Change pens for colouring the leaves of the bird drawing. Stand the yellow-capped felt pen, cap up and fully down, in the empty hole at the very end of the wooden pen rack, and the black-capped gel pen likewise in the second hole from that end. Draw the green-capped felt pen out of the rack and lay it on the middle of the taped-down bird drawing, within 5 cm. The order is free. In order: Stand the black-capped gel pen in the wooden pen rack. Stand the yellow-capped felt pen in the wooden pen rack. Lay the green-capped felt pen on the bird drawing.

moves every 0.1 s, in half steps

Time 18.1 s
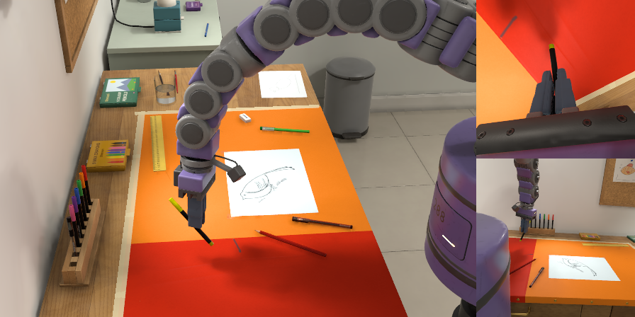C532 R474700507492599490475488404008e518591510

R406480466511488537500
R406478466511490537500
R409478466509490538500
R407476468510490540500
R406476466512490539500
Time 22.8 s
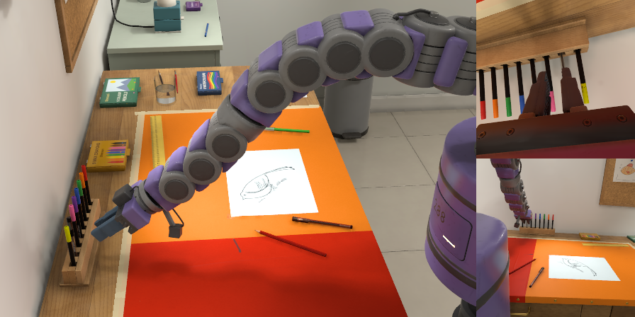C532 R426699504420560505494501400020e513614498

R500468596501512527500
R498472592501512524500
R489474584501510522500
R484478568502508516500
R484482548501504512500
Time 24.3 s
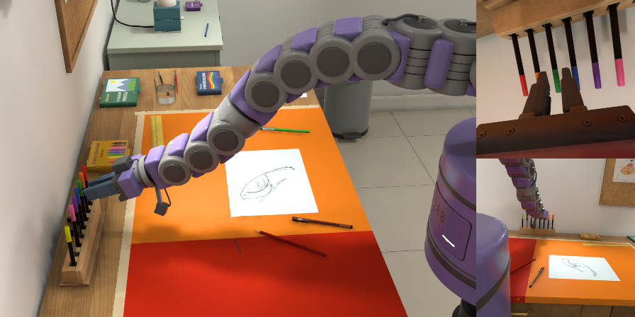C532 R417693528410542513485500401020e514622513

R478496501
R481494502
R488494501
hold
hold
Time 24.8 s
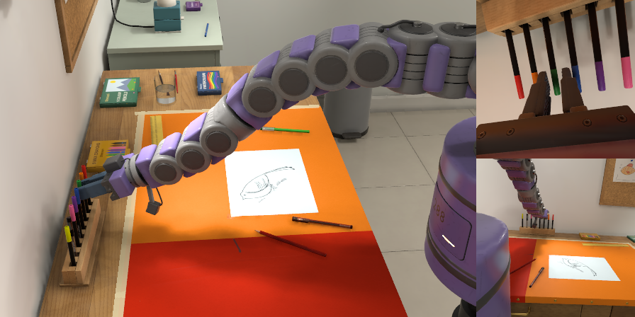C532 R413693529410542513485500401020e512624513

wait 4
R502496496
hold
hold
hold
R503496500500500500480
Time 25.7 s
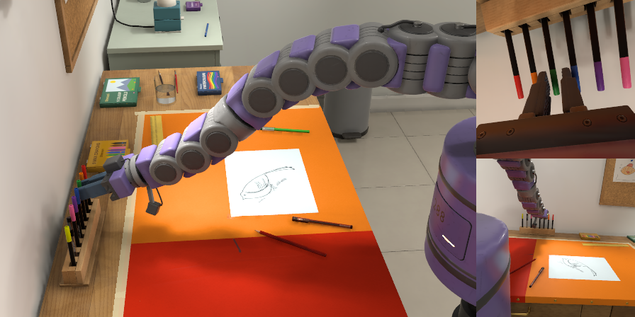C532 R413693528410542513485500401020e512624513

hold
hold
hold
hold
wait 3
Re499508506
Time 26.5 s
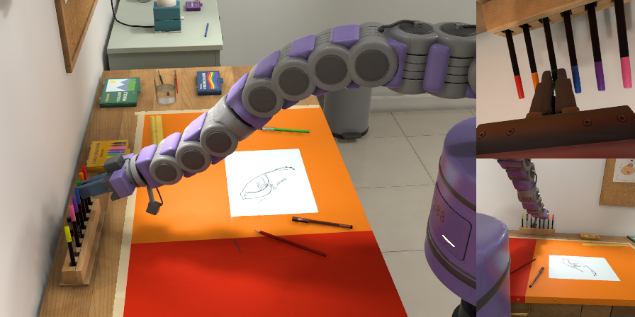C532 R413693529410542513485500401008e513624513

R502496496
hold
Re505512516
hold
hold
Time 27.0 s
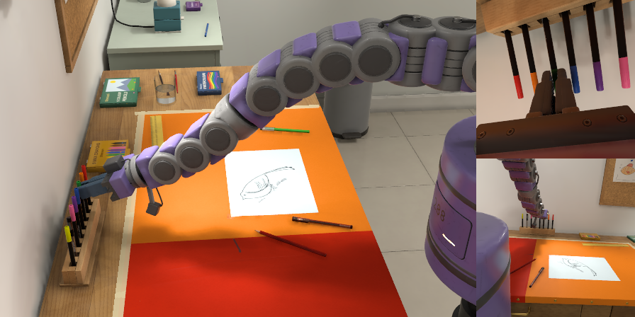C532 R413693528410542514485500401008e513625515

Re508516514
hold
hold
Re510518513
R502486496
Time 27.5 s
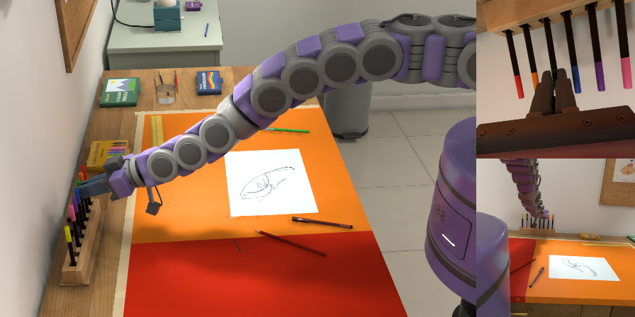C532 R414693529411542514485500401008e515627518

R503466498
R502442499
R508426497
R525430493499500496500e515432493
R557448486499498488500e536424485
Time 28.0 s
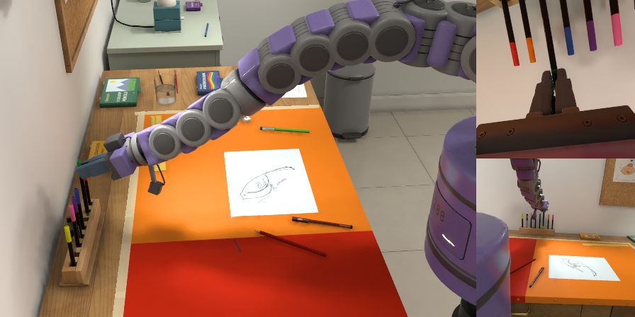C532 R417679528411544514485501401008e518614517

R588474490499496478500
R598500510500494470500
R593516527499494463500
R583530540500494460500
R574530547500492460500
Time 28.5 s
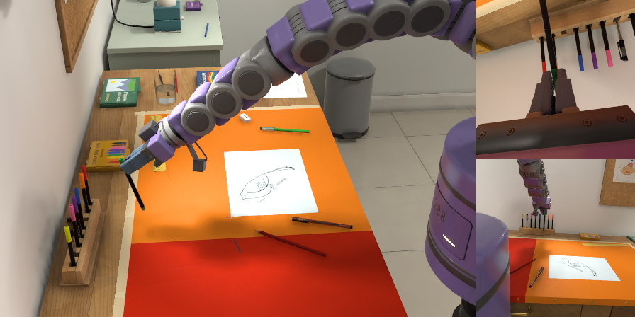C532 R440682534427568510490505401008e531600519

R572534548498492458500e509484551
R572532548500494460500e492476536
R570530545500494460500e483474533
R571528547500492460500e478478540
R572528548500494460500e480488543
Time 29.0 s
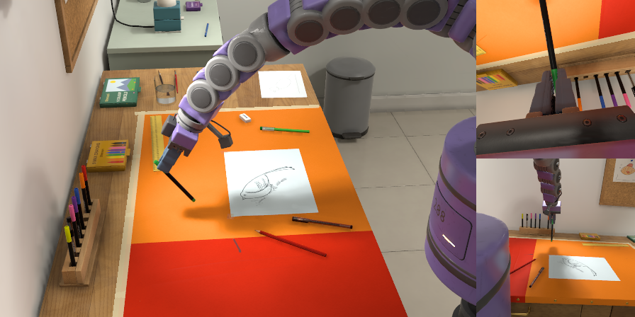C532 R458690548455589506499506400008e532595531

R575530549501494459500
R576530550501494459500
R576528550500494460500
R575526549500494460500
R573524550501494459500
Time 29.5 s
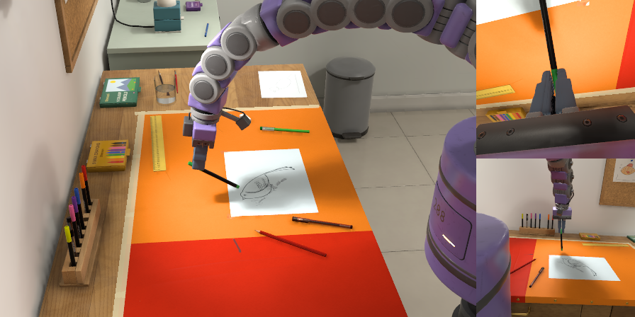C532 R477698560489599505507506400008e529596542

R576528550501494459500
R574526551501494459500
R576524553500494460500
R572528551501494462500
R573536550501496462500
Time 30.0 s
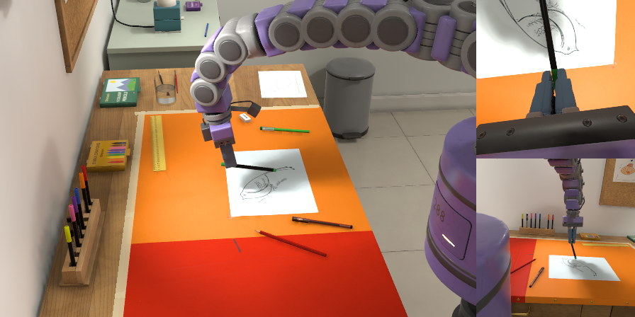C532 R496706574524597505514502401008e527609553

R566548543502496466500
R554562537501496472500
R539564525501496479500e484592495
R525556513e477564487
R512534503502498496500e486536485
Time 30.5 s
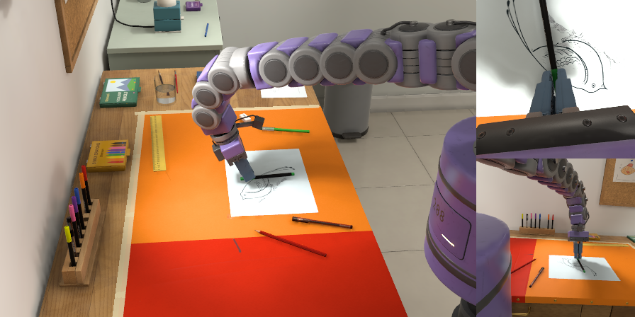C532 R506720582542591506516499401008e524630555

R506514501
hold
hold
hold
hold
R502496499500500500526
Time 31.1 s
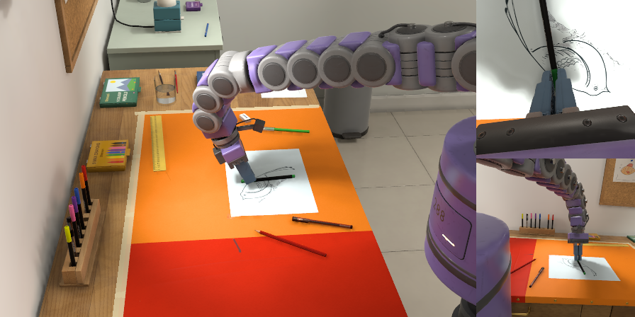C532 R507722582542591507517500401008e523631554

hold
hold
hold
hold
hold
hold
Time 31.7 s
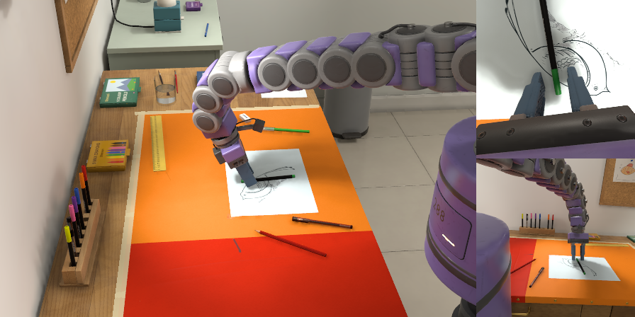C532 R507722582542591507517499401034e523632554

R502484499
R503464498
R508442494
R519426488
R523416485
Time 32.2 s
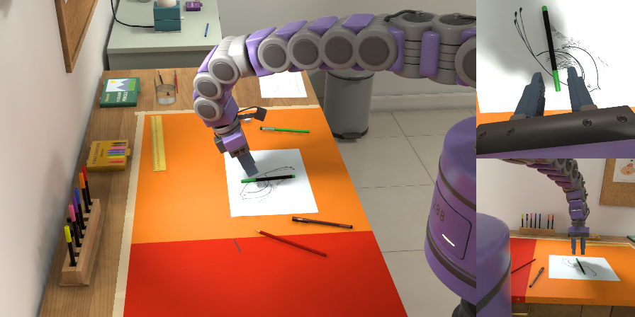C532 R507714581541591507517500401034e523618554

R531420479
R530436480
R523452485
R512472493
hold
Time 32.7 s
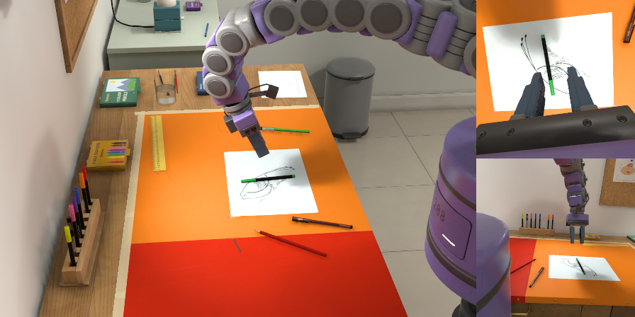C532 R514697577541591507517500401034e525600551

hold
hold
hold
hold
hold
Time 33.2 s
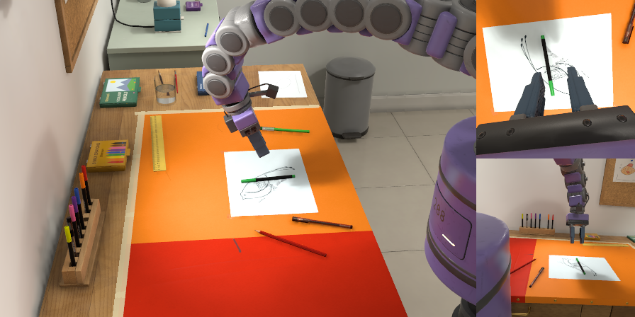C532 R514697577542591506517499401034e525600551

hold
hold
hold
hold
hold
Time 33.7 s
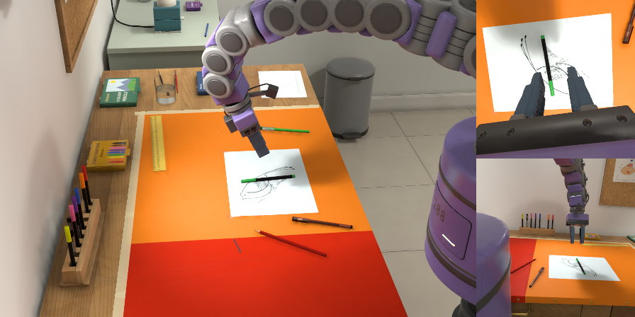C532 R514697577542591506517499401034e525600551

done
